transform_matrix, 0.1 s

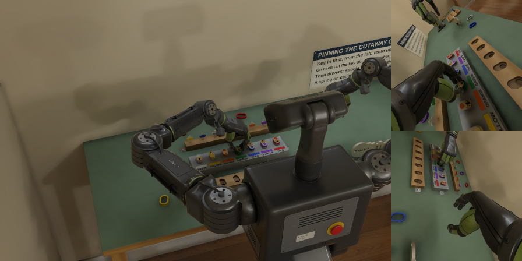R 445 -343 956, 0 0 -100, 58 81 0, 50, tips 15 14 124, 24 79 125, 6 79 125, -10 40 66, -22 39 59. L 489 -3 853, 1 -7 -100, 0 100 -7, 15, tips 16 -31 124, 24 -62 125, 6 -61 125, -10 -40 66, -21 -39 59. Base. Camera -745 489 1998, 75 -20 -63, -29 -96 -4
right matrix: -0.813 0.583 0.004 0.445 0.583 0.813 -0.004 -0.343 -0.006 -0.001 -1.000 0.956; gripper: 0.050; thumb: 0.015 0.014 0.124; index: 0.024 0.079 0.125; middle: 0.006 0.079 0.125; ring: -0.010 0.040 0.066; little: -0.022 0.039 0.059
left matrix: -1.000 0.001 0.007 0.489 0.000 0.997 -0.073 -0.003 -0.007 -0.073 -0.997 0.853; gripper: 0.015; thumb: 0.016 -0.031 0.124; index: 0.024 -0.062 0.125; middle: 0.006 -0.061 0.125; ring: -0.010 -0.040 0.066; little: -0.021 -0.039 0.059
base: 0.000 0.000 0.000

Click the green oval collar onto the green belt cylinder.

right matrix: -0.813 0.583 0.004 0.445 0.583 0.813 -0.004 -0.343 -0.005 -0.001 -1.000 0.955
left matrix: -1.000 0.003 -0.002 0.486 0.003 0.996 -0.084 -0.002 0.002 -0.084 -0.996 0.832; gripper: 0.000; thumb: 0.017 -0.052 0.117; index: 0.022 -0.051 0.121; middle: 0.005 -0.053 0.121; ring: -0.010 -0.040 0.063; little: -0.020 -0.039 0.056
